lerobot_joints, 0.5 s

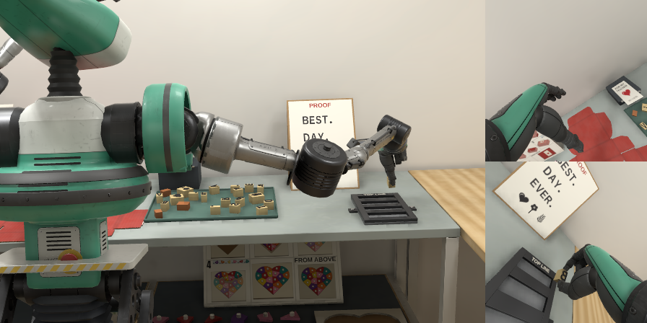R joints -2 71 30 64 89 -48 -45, 476 -736 69, 24 -22 -95, 97 0 24, 11, tips 15 29 124, 15 65 125, 7 45 63, -10 43 56, -22 41 51. L joints 115 15 -55 73 59 -108 46, 587 51 401, 0 0 -100, -100 0 0, 96, tips 15 12 123, 21 -106 124, 4 -106 125, -13 -107 122, -28 -104 102. Torso joints 185. Base. Camera -1196 -367 551, 97 2 -25, 1 -100 -4
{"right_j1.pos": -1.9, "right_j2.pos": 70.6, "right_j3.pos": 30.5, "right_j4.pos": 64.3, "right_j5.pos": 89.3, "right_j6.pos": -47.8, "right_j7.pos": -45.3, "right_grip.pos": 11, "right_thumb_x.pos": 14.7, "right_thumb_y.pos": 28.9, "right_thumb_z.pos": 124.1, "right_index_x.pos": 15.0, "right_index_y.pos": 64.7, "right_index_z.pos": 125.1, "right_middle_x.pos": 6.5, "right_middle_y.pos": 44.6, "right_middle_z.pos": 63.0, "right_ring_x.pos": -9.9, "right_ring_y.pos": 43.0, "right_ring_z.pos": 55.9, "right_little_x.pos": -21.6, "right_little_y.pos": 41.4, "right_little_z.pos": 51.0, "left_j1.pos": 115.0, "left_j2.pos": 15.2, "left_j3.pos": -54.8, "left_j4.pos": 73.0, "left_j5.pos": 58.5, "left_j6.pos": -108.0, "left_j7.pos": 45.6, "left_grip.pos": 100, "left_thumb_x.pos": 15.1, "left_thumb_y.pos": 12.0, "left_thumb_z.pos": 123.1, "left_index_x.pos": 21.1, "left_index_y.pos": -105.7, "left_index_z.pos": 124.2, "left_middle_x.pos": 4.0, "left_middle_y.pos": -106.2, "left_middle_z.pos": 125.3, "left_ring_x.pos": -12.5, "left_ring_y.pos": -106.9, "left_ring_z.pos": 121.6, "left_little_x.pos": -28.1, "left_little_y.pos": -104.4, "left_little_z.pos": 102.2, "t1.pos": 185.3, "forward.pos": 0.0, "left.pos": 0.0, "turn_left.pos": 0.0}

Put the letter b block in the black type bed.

{"right_j1.pos": -1.8, "right_j2.pos": 69.6, "right_j3.pos": 26.8, "right_j4.pos": 63.2, "right_j5.pos": 91.4, "right_j6.pos": -44.2, "right_j7.pos": -46.7, "right_grip.pos": 0, "right_thumb_x.pos": 15.4, "right_thumb_y.pos": 39.7, "right_thumb_z.pos": 121.6, "right_index_x.pos": 16.7, "right_index_y.pos": 53.7, "right_index_z.pos": 122.1, "right_middle_x.pos": 6.5, "right_middle_y.pos": 44.7, "right_middle_z.pos": 63.0, "right_ring_x.pos": -10.0, "right_ring_y.pos": 43.3, "right_ring_z.pos": 55.6, "right_little_x.pos": -21.2, "right_little_y.pos": 41.4, "right_little_z.pos": 51.0, "left_j1.pos": 115.2, "left_j2.pos": 15.2, "left_j3.pos": -54.7, "left_j4.pos": 72.9, "left_j5.pos": 58.5, "left_j6.pos": -108.0, "left_j7.pos": 45.6, "left_grip.pos": 100, "left_thumb_x.pos": 15.1, "left_thumb_y.pos": 12.0, "left_thumb_z.pos": 123.1, "left_index_x.pos": 21.1, "left_index_y.pos": -105.7, "left_index_z.pos": 124.2, "left_middle_x.pos": 4.0, "left_middle_y.pos": -106.2, "left_middle_z.pos": 125.3, "left_ring_x.pos": -12.5, "left_ring_y.pos": -106.9, "left_ring_z.pos": 121.6, "left_little_x.pos": -28.1, "left_little_y.pos": -104.4, "left_little_z.pos": 102.2, "t1.pos": 184.5, "forward.pos": 0.0, "left.pos": 0.0, "turn_left.pos": 0.0}
